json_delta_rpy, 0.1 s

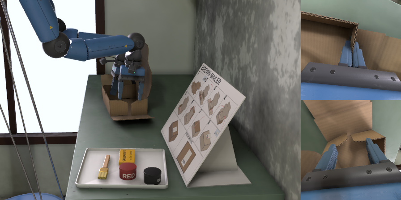R 495 -95 86, -9 0 -100, -99 8 9, 70. L 463 138 39, -28 -1 -96, 0 100 -1, 6. Base. Camera 159 -1714 593, 24 92 -30, 97 -25 2

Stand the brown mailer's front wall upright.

{"right": {"position": {"x": -0.6, "y": -1.1, "z": -2.7}, "rotation": {"roll": 0.3, "pitch": -1.6, "yaw": 1.4}, "grip": 0.74}, "left": {"grip": 0.00}}
